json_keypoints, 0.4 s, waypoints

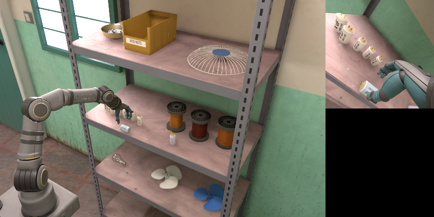R 580 -34 66, -7 -5 -100, 99 -14 -6, 51, tips 13 8 105, 18 71 105, 3 71 106. Camera -337 -843 937, 71 44 -55, 53 -85 0
{"arm": {"points": [587.6, -28.1, 185.7, 544.6, -28.9, 68.3, 614.5, -39.1, 64.0], "thumb": [13.1, 7.6, 104.8], "index": [18.1, 70.8, 105.4], "middle": [3.2, 70.9, 105.6]}}

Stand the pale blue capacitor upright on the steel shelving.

{"arm": {"points": [576.1, -28.1, 179.7, 537.3, -38.8, 61.2, 608.3, -37.4, 59.1], "thumb": [13.2, 7.8, 104.7], "index": [18.1, 71.0, 105.4], "middle": [3.2, 70.4, 105.6]}}
